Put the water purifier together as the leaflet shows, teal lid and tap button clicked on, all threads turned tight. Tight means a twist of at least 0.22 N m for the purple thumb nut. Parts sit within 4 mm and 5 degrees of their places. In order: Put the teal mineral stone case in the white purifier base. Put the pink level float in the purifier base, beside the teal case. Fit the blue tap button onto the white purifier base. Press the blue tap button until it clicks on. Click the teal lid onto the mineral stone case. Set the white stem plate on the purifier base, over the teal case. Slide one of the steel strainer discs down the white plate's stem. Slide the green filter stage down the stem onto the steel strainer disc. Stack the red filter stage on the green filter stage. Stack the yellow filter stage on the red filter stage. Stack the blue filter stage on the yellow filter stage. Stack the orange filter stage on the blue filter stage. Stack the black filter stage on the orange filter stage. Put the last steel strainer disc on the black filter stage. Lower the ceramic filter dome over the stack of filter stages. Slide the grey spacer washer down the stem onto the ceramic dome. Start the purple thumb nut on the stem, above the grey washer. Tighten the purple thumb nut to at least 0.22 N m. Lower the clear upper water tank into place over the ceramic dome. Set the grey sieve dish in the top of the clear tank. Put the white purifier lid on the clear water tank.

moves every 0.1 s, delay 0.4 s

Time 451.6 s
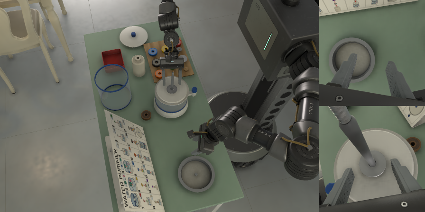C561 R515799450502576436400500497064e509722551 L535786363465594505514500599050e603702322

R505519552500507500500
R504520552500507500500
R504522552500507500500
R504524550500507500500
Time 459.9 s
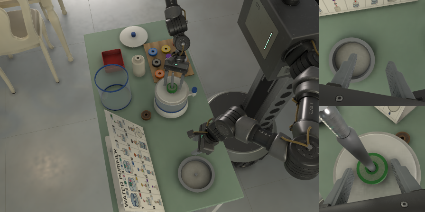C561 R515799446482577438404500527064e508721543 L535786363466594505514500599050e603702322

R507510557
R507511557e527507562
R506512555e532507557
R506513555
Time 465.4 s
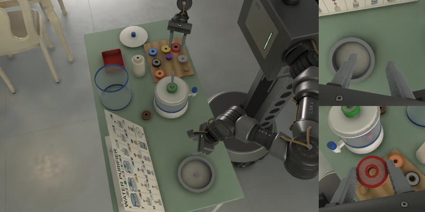C561 R520787492482577438404500527049e530717598 L535786364466594505514500599050e603702322

R495471447
R495475449
R495479452
R496486460
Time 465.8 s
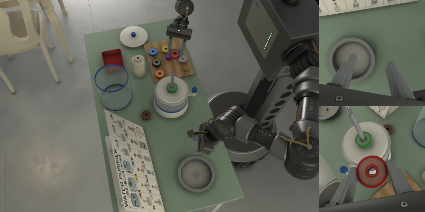C561 R517774471482577438404500527049e517706576 L535786364466594505514500599050e603702322

R497495470
R498502480
R499504490
hold
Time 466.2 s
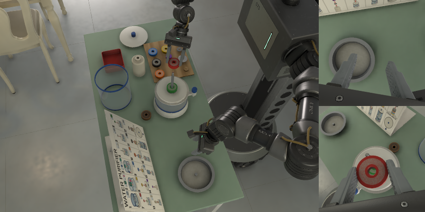C561 R515764451482577438404500527049e511695554 L535786363466594505514500599050e603702322

hold
R500500501
hold
R500502500
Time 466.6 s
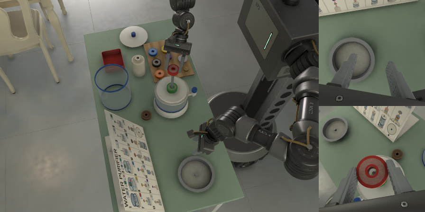C561 R515765444482577438404500527049e510695544 L535786363466594505514500599050e603702322

R500505501
R500508501
R500508501
R500508500e499504499
R500509500e499504499
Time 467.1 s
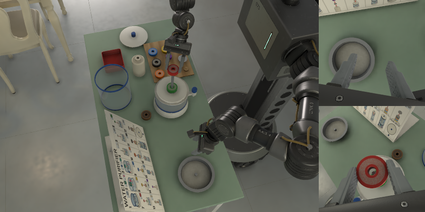C561 R514765444482576438404500527049e510696544 L535786363465594505514500599050e603702322

R500516500e498510498
R500528501
R500538501
R500544501
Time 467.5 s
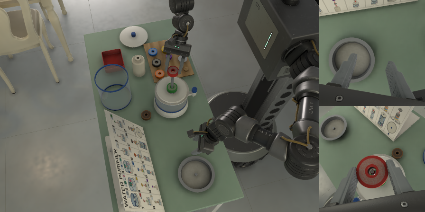C561 R514768444482576438404500527049e510698544 L535786363466594505514500599050e603702322

R500542500
R500537501e498529500
R500528501
R500520501
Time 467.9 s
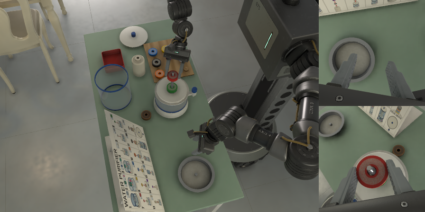C561 R514779444482577438404500527049e508706544 L535786363465594505514500599050e603702322

R500513500
hold
hold
hold
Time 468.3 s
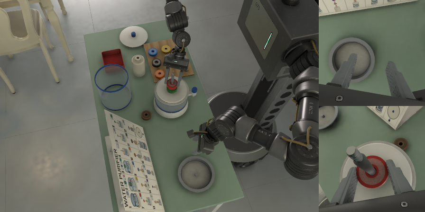C561 R514794444482576438404500527049e508719543 L535786363466594505514500599050e603702322

R501500501501500500515
hold
hold
R500500500
hold
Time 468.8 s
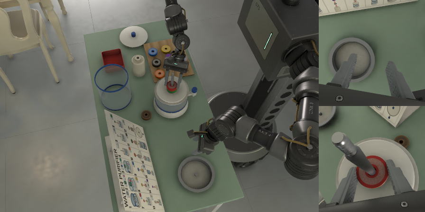C561 R514797444482576438404500528049e508722543 L535786363465594505514500599050e603702322

hold
R501496505
R503488514
R503487528500501500500
R502493543500502500500
R501504553500502500500e510503555
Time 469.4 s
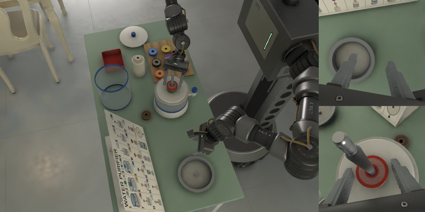C561 R514797444482577439404500527064e508721543 L535786363466594505514500599050e603702322

R499510557500502500500e516509560
R498513556500502500500e521511559
R498516555500502500500e525513560
R498517555500502500500e530512558
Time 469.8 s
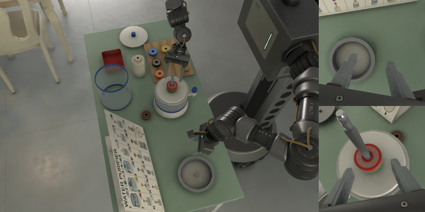C561 R515793452482577439404500528064e509719553 L535786363465594505514500599050e603702322

R498518554e533511555
R498519555500502500500e537510552
R498520554500502500500e538508546
R497521554500502500500e539505543
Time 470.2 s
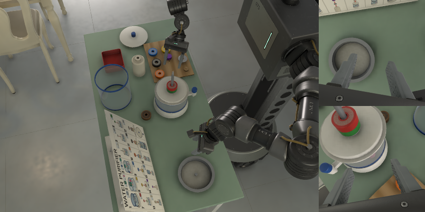C561 R515798477479577439405499532064e517723578 L535786363465594505514500599050e603702322

R497521554500502500500e539503538
R497522553500502500500e536502531
R497523553500502500500
R497523550500502500500
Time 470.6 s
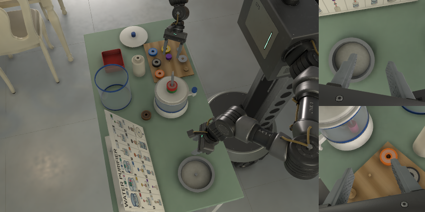C561 R514806499478577440406500534064e532727599 L535786364465594505514500599050e603702322

R498522545500502500500
R498520536500502500500
R498518527500502500500
R499514517
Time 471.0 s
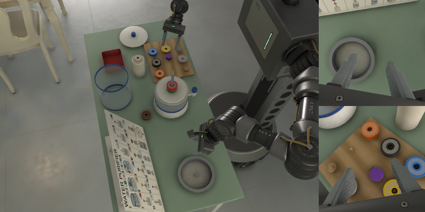C561 R513815521476577440407500536064e547728613 L535786363465594505514500599050e603702322

R499508508501501500500
hold
hold
hold
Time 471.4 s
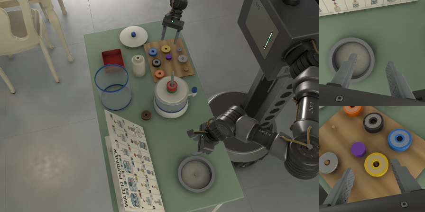C561 R512822535475577441408500538064e555728618 L535786364465594505514500599050e603702322

hold
R497505492
R494510485499500500500
R493516482
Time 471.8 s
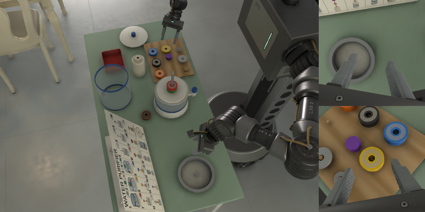C561 R512825538475577442408500539064e555729618 L535786363465594505514500599050e603702322

R494518485
R496517490
R498513496
R500507499e494502495
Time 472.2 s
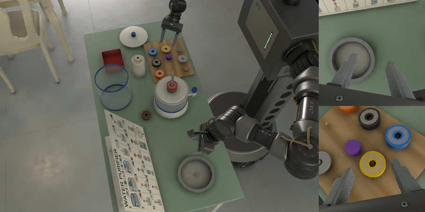C561 R511827536475577441408500539064e552731616 L535786364465594505514500599050e603702322

hold
hold
R500500500500500500475
hold
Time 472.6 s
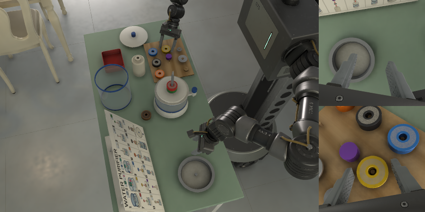C561 R509834531475577441408500539064e547736611 L535786364465594505514500599050e603702322

hold
hold
hold
hold
R500498500
